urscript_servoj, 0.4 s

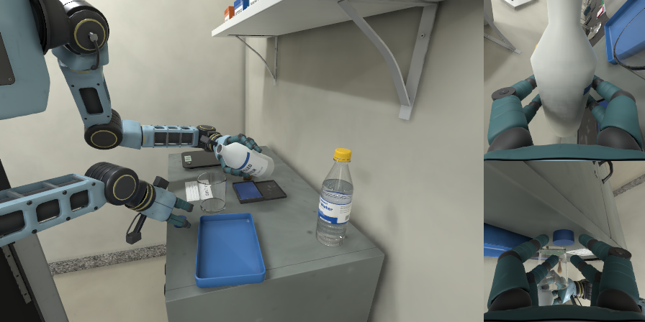R joints 39 -11 -97 74 -139 37 90, 235 303 28, -3 71 -71, -100 -4 0, 42, tips 19 -30 130, 19 28 131, -19 17 131, -19 -17 131. L joints -27 11 58 87 115 -77 -68, 318 499 119, 94 -34 -9, -24 -44 -86, 57, tips 19 36 130, 19 -37 131, -19 -39 131, -19 38 131. Torso joints 863. Camera 640 -81 387, -47 80 -38, 86 51 0
servoj([0.6869, -0.1968, -1.6883, 1.3002, -2.4278, 0.6520, 1.5673]) # right
rq_move(160) # right
set_thumb([0.019, -0.030, 0.130]) # right
set_index([0.019, 0.028, 0.131]) # right
set_middle([-0.019, 0.017, 0.131]) # right
set_ring([-0.019, -0.017, 0.131]) # right
servoj([-0.4699, 0.1931, 1.0082, 1.5187, 2.0092, -1.3506, -1.1809]) # left
rq_move(124) # left
set_thumb([0.019, 0.036, 0.130]) # left
set_index([0.019, -0.037, 0.131]) # left
set_middle([-0.019, -0.039, 0.131]) # left
set_ring([-0.019, 0.038, 0.131]) # left
set_torso([0.863])

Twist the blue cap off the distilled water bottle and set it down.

servoj([0.6935, -0.1911, -1.6815, 1.3247, -2.4322, 0.6702, 1.5776]) # right
rq_move(113) # right
set_thumb([0.019, -0.040, 0.130]) # right
set_index([0.019, 0.040, 0.131]) # right
set_middle([-0.019, 0.040, 0.131]) # right
set_ring([-0.019, -0.040, 0.131]) # right
servoj([-0.4717, 0.1920, 1.0088, 1.5226, 2.0092, -1.3498, -1.1801]) # left
rq_move(158) # left
set_thumb([0.019, 0.004, 0.121]) # left
set_index([0.019, 0.010, 0.112]) # left
set_middle([-0.019, 0.010, 0.112]) # left
set_ring([-0.019, -0.010, 0.112]) # left
